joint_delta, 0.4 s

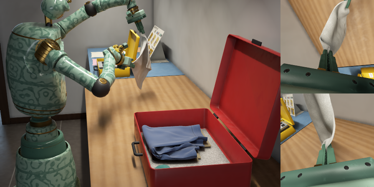R joints 64 32 -60 122 51 -72 -124, 543 -4 220, 66 59 -47, 67 -74 2, 3. L joints 132 19 -102 67 137 -99 124, 629 106 398, 35 -10 -93, -67 67 -33, 3. Torso joints 271. Base. Camera 165 -2096 731, 19 93 -30, 98 -20 -2

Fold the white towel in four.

R556579510482699522376497 L496529497539508508517497
